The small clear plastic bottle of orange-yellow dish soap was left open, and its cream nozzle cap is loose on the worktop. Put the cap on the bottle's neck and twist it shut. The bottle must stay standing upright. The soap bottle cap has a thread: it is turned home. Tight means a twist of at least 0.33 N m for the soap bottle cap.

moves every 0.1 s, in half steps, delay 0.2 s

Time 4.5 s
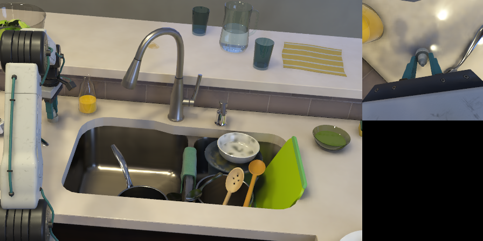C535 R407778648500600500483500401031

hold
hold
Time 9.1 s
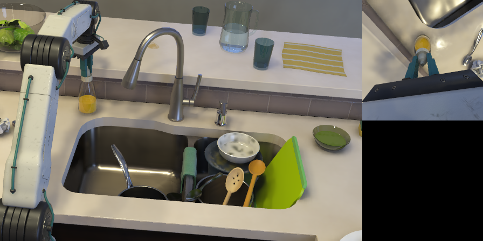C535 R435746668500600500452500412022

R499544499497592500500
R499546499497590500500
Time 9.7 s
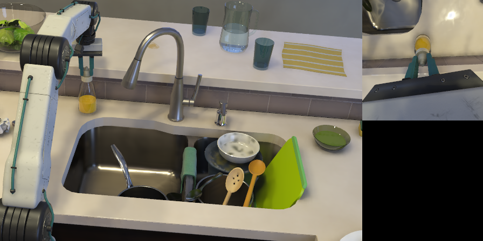C535 R435746668500600501400500505022

R499546499496590502500
R499546499496592502500
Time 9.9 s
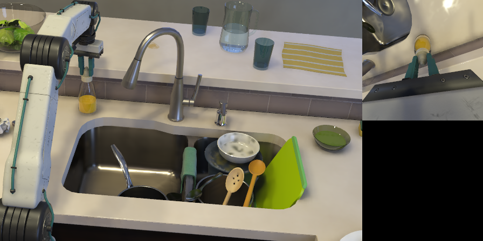C535 R435746668500600501405500531022

R499546499497592503500
R499544499497590503500
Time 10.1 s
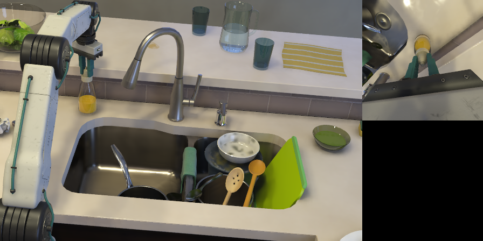C535 R435746668500600501420500561022

R499546499496590502500
R500546500496592502500
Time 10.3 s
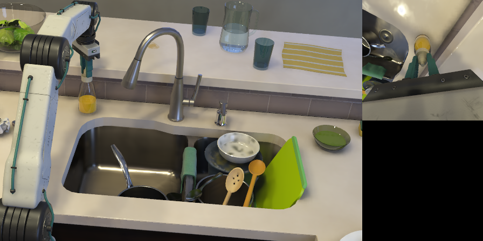C535 R435747668500600502453499589022

R499546499497592503500
R499544499497590503500
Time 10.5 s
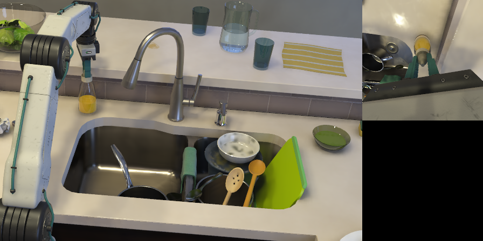C535 R435747668500600501486499599022

R500546500496586502500
R500546500497580500500
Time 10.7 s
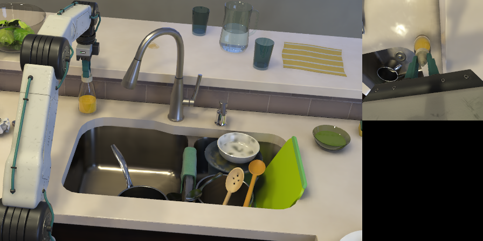C535 R435747668500600502521499598022

R499546499497570500500
R499544499496560502500
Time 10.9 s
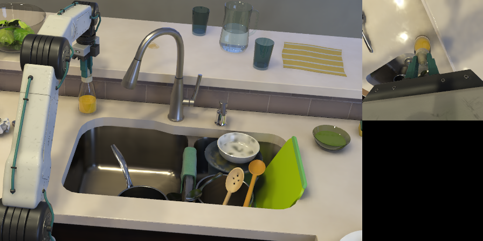C535 R435747668500600501550499587022

R500546500496552502500
R500546500496546502500
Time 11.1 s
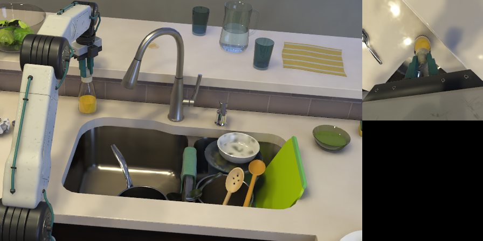C535 R435747668500600501570499572022

R499546499497538500500
R499544499497532500500
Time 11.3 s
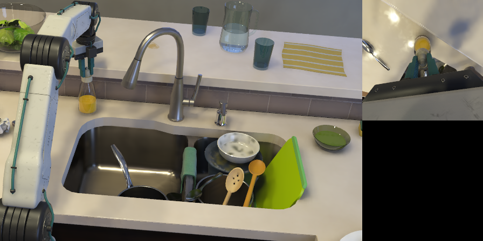C535 R435747668500600501581499558023

R500546500497526500500
R500546500497516500500
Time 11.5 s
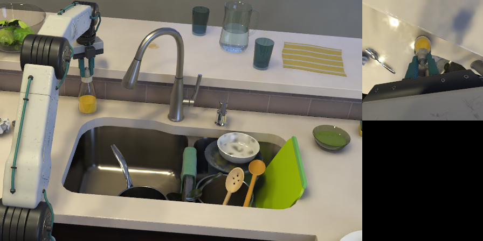C535 R435747668500600501586499550022

R500546500497512500500
R500502503500500500500
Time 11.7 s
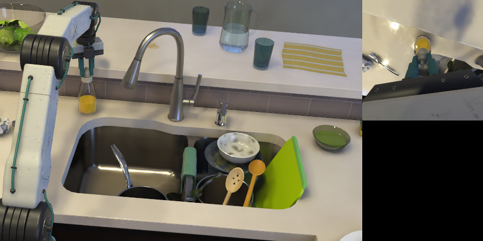C535 R435747668500600501591500542022

hold
hold
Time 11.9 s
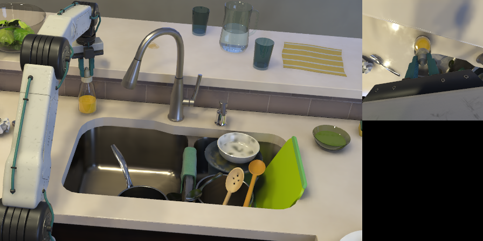C535 R435747668500600501592500540022

hold
hold
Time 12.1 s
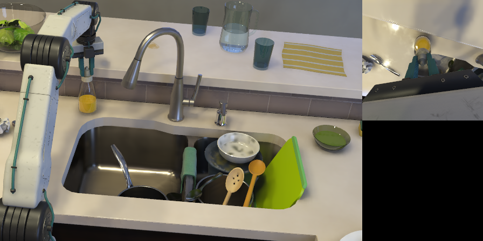C535 R435747668500600501591500541022

R500500500
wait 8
R500500500500500500514
hold
hold
hold
hold
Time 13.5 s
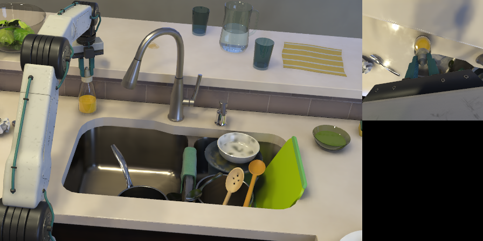C535 R435747668500600501591500541022

hold
R500494500
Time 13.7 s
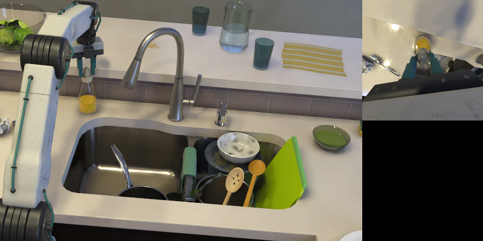C535 R435747668500600501591500541036

R500474500
R500450497500500500524
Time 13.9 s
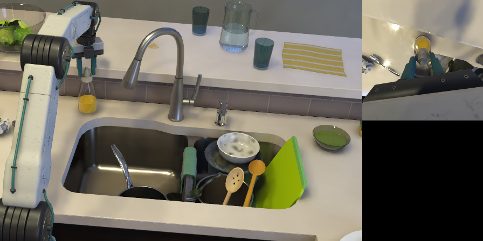C535 R435747668500600501591500541036

R500428492
R499420480
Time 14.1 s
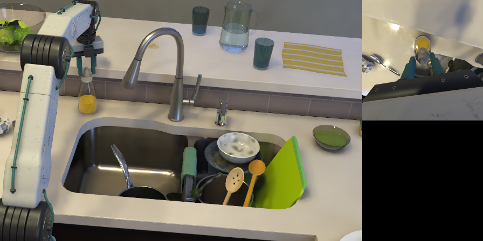C535 R435743668500600501591500541051

R499432453
R497452429497502500500
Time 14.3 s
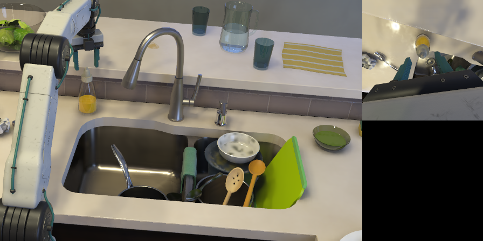C535 R435737667500600501591500541060

R496470421
R496486424
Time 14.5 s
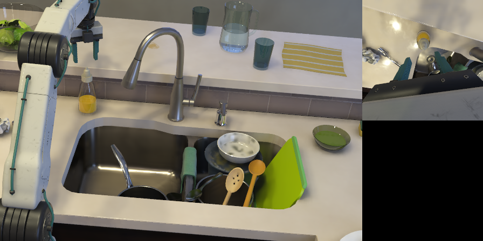C535 R435728660500600501591500541060

R498492434
R498494449
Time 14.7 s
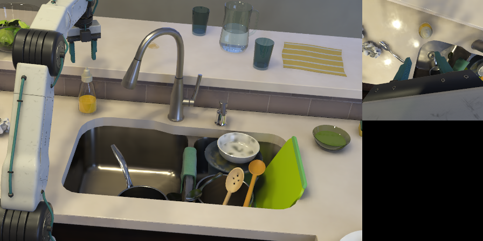C535 R434725652500600500591500541060

R499498475
hold
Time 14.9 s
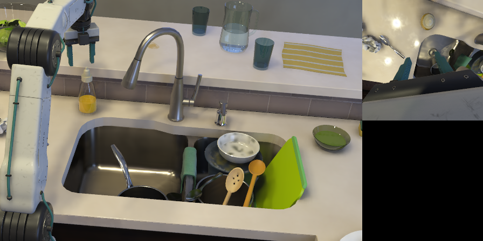C535 R434724645500600500591500541060

hold
hold
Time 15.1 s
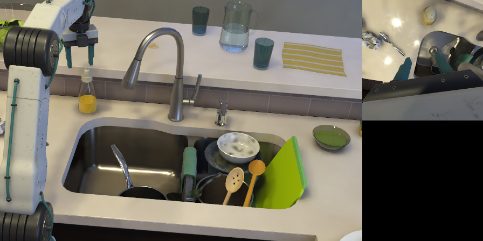C535 R434724643500600500591500541060

hold
hold
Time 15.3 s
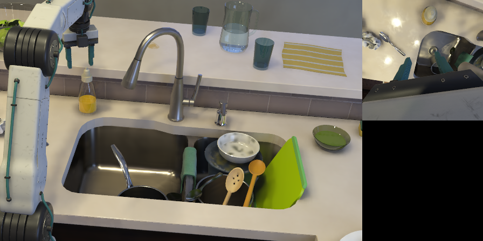C535 R434724643500600500591500541060

hold
hold
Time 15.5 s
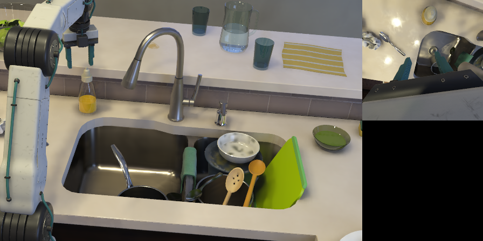C535 R434724643500600500591500541060

hold
hold
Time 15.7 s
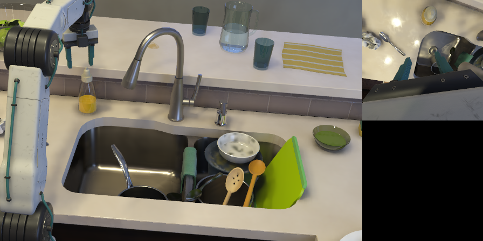C535 R434724643500600500591500541060

hold
hold
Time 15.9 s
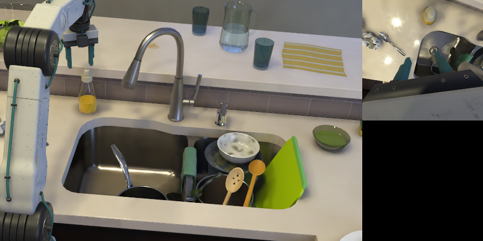C535 R434724643500600500591500541060

done
